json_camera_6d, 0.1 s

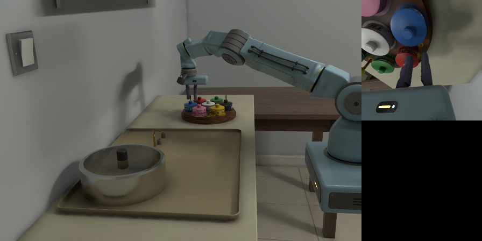R 38 -103 1574, 4 95 30, -99 -1 17, 18. Base. Camera 457, -5 -95 -30
{"arm": {"position": [0.038, -0.103, 1.574], "rotation": [-0.163, 0.300, -0.940, -0.986, -0.012, 0.167], "gripper": 0.018}, "base": [0.000, 0.000, 0.000]}

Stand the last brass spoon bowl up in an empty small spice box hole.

{"arm": {"position": [0.033, -0.121, 1.560], "rotation": [-0.163, 0.301, -0.940, -0.986, -0.012, 0.167], "gripper": 0.018}, "base": [0.000, 0.000, 0.000]}
